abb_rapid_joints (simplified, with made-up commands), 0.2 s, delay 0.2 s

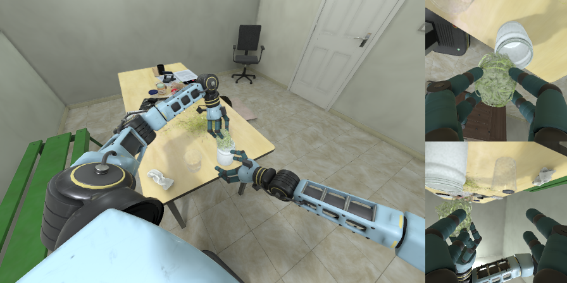R joints 81 12 -111 93 -103 2 87, 415 209 208, 9 91 -41, -99 6 -9, 80, tips 19 -48 131, 19 48 131, -19 48 131, -19 -48 131. L joints 52 52 -37 82 -97 100 29, 520 319 237, 0 -33 -94, 99 16 -6, 33, tips 19 24 131, 19 -25 131, -19 -26 132, -19 26 132. Torso joints 731. Camera 117 52 682, 54 43 -72, 62 -79 0
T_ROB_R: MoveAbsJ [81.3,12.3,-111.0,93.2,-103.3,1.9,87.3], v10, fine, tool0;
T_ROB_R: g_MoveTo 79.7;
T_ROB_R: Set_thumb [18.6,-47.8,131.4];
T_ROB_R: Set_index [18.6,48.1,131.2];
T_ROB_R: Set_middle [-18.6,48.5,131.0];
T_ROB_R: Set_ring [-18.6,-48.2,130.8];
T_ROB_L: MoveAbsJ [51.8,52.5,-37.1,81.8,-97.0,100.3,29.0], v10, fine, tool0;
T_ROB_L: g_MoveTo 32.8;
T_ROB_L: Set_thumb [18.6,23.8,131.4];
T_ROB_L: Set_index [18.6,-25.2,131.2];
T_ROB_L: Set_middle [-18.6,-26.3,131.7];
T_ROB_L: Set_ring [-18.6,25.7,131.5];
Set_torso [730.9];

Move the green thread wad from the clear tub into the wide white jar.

T_ROB_R: MoveAbsJ [81.1,12.2,-110.8,93.2,-103.5,2.2,87.2], v10, fine, tool0;
T_ROB_R: g_MoveTo 79.8;
T_ROB_R: Set_thumb [18.6,-48.0,131.4];
T_ROB_R: Set_index [18.6,48.5,131.0];
T_ROB_R: Set_middle [-18.6,48.4,131.1];
T_ROB_R: Set_ring [-18.6,-47.8,130.8];
T_ROB_L: MoveAbsJ [63.6,41.7,-48.9,75.6,-114.2,105.3,33.4], v300, fine, tool0;
T_ROB_L: g_MoveTo 17.6;
T_ROB_L: Set_thumb [18.6,22.3,131.1];
T_ROB_L: Set_index [18.6,-22.5,130.5];
T_ROB_L: Set_middle [-18.6,-21.5,130.6];
T_ROB_L: Set_ring [-18.6,20.5,130.9];
